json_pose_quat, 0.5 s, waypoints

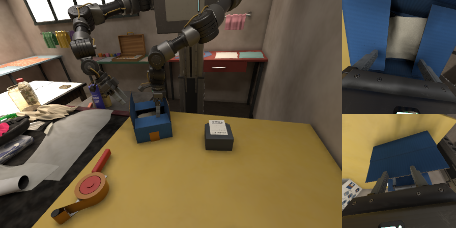R 528 -259 1001, -15 50 -85, -93 -37 -5, 60. L 462 -110 912, 5 -12 -99, -92 -38 0, 110. Base. Camera 1167 187 1366, -80 -25 -54, -25 97 -8
{"right": {"position": [0.528, -0.259, 1.001], "rotation": [0.171, -0.800, 0.535, 0.210], "gripper": 0.060}, "left": {"position": [0.462, -0.110, 0.912], "rotation": [0.037, 0.829, -0.555, 0.052], "gripper": 0.110}, "base": [0.000, 0.000, 0.000]}

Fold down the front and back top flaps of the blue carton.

{"right": {"position": [0.556, -0.244, 0.981], "rotation": [0.167, -0.791, 0.532, 0.250]}, "left": {"position": [0.463, -0.110, 0.910], "rotation": [0.037, 0.830, -0.554, 0.052]}}
